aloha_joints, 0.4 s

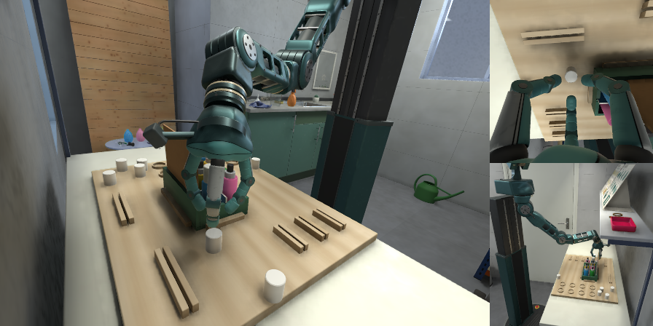R joints -43 40 59 22 -63 142, 484 416 958, 6 1 -100, -24 -97 -2, 38, tips 0 -27 152, 24 14 152, -23 13 152. Torso joints 790. Base. Camera 536 728 1158, -27 -89 -35, -96 27 8
[-0.744, 0.691, 1.024, 0.383, -1.095, 2.470, 0.26, 0.000, -0.027, 0.152, 0.024, 0.014, 0.152, -0.023, 0.013, 0.152, 0.790, 0.000, 0.000, 0.000]

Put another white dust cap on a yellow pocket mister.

[-0.743, 0.681, 0.926, 0.416, -0.987, 2.407, 0.25, 0.000, -0.027, 0.153, 0.024, 0.014, 0.152, -0.024, 0.014, 0.152, 0.790, 0.000, 0.000, 0.000]
